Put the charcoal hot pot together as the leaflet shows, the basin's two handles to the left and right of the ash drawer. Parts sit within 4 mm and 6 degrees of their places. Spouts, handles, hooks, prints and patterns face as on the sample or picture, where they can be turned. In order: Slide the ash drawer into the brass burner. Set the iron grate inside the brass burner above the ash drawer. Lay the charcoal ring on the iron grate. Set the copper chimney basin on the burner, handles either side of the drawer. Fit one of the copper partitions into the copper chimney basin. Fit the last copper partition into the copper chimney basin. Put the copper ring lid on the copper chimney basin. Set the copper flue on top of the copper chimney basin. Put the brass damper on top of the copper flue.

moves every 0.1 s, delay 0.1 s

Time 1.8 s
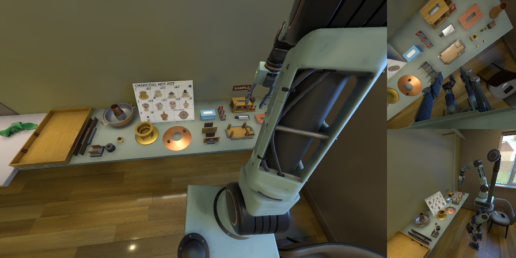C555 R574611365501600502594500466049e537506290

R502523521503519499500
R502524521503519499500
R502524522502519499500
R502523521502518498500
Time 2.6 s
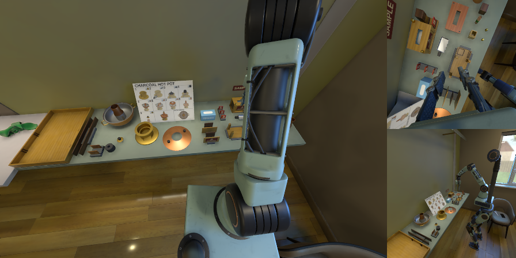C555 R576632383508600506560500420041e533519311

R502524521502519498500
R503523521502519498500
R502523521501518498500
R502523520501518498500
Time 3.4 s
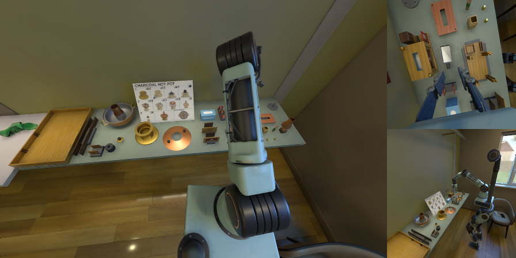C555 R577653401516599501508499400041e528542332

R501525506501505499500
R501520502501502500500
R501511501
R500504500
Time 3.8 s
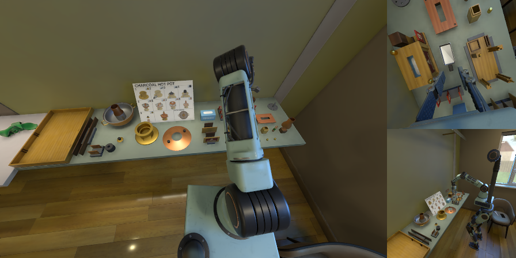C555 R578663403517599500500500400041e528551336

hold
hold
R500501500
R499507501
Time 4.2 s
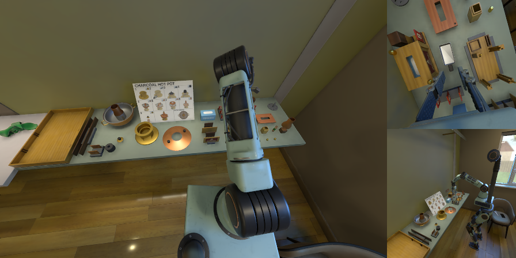C555 R578663404517599500500500400041e528551337

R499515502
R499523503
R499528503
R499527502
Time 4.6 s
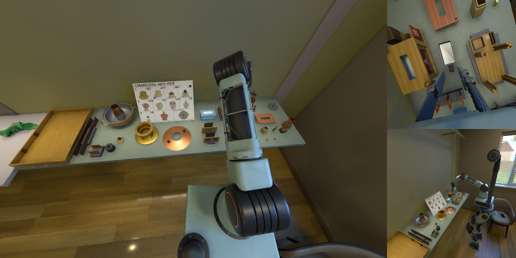C555 R577671405517599500500500400041e528555338

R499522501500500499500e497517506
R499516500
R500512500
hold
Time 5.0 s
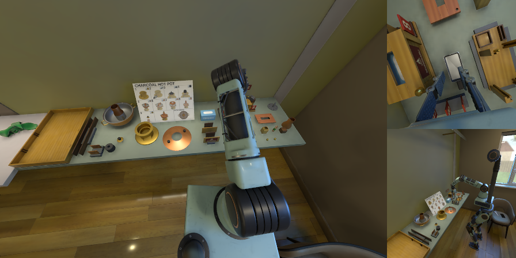C555 R577680405518598500500500400041e528563341

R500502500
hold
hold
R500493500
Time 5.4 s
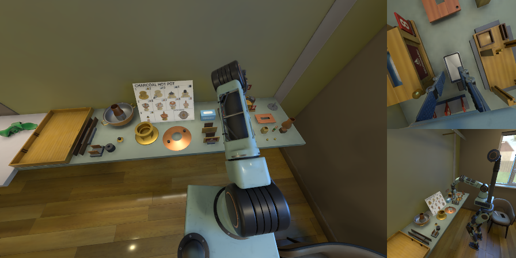C555 R577681405518598500500500400041e528564341

R500486500
R497482499
R492483497
R483490495500498500500
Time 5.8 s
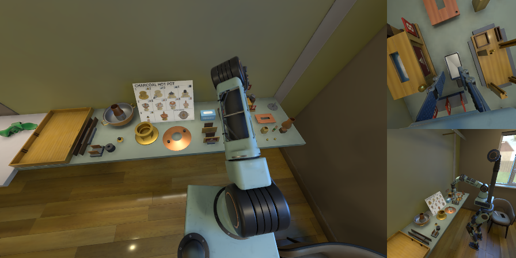C555 R575674404518598500501500400041e526558339

R477497493500497500500
R476502492
R481504493499498500500
R488511497
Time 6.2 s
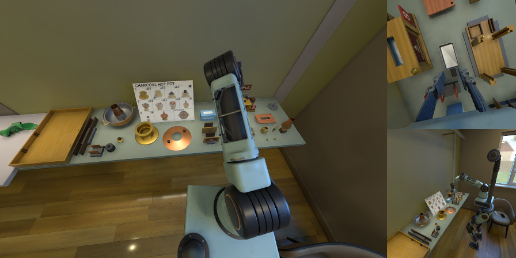C555 R566674401518598501504500400041e520555337

R495516500
R499516500
R500511499
R500506500
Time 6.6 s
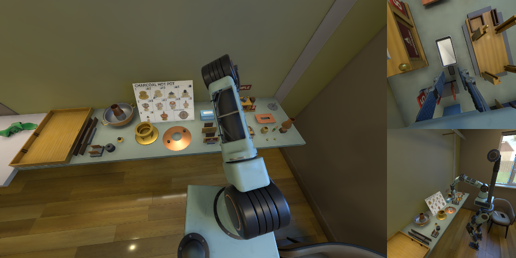C555 R565680401518598500505499400041e520558338

hold
R500500500
hold
R500500500501500500460
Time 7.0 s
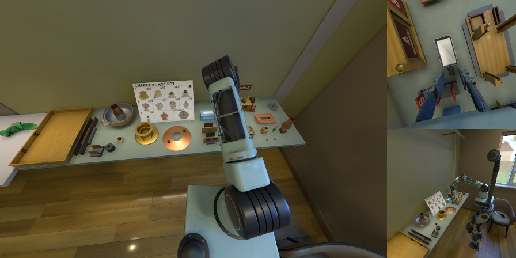C555 R565680401518598500505500400041e520559338

hold
hold
hold
hold
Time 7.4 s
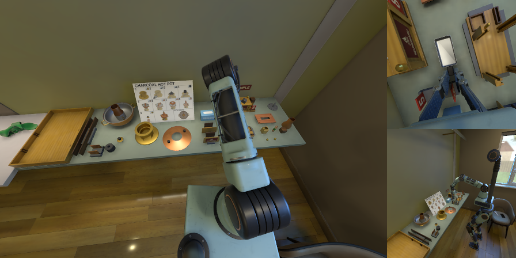C555 R565681401518598501505500400016e520558338

hold
hold
hold
R500498500
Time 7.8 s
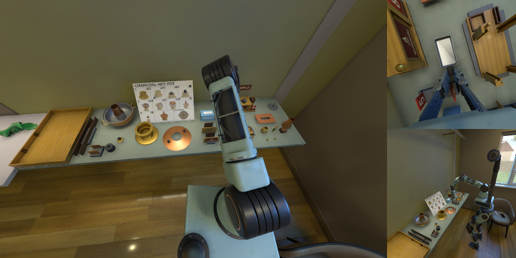C555 R565681401518598501505500400015e520558338

R500491500
R500482500
R500471500
R500462500
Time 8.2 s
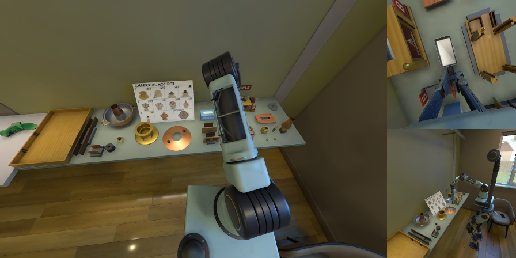C555 R565675401517598501505501400015e520556337

R499454499499499500500
R496452497499498500500
R486460492499495500500
R477472486500491500500
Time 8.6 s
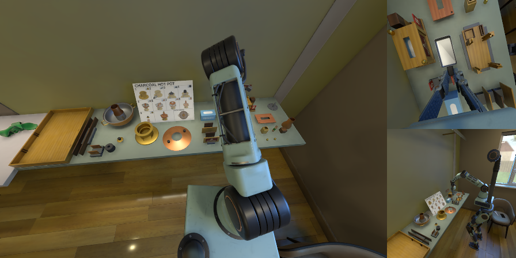C555 R563656400517599502507500400015e518544331

R466485481500486499500e479475476
R459495476499483499500e477478475
R455499474499481500500e480478475
R456500474499482500500e484479475
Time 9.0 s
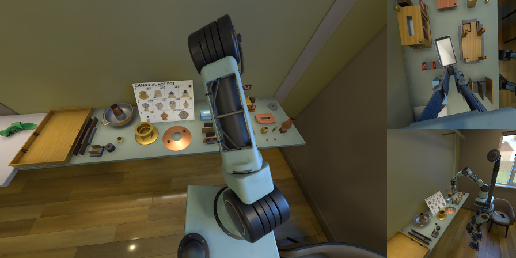C555 R545650390517598506533500405015e509530318

R456500474499482500500e486481474
R455500474500481500500
R456500474500482500500
R455500474499482500500
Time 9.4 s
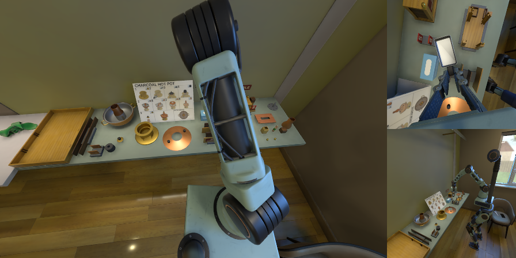C555 R528650380515598510555500416015e504524309

R454500474499481500500
R455500474499481500500
R455499473500482500500
R456500474500482500500
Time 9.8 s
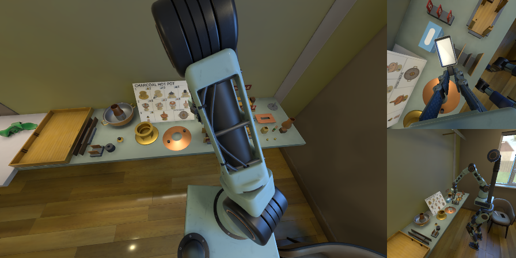C555 R508650368512598513576500435015e500518299

R456502474499481501500
R455503474499481501500
R455506474500482500500
R456509474500482500500
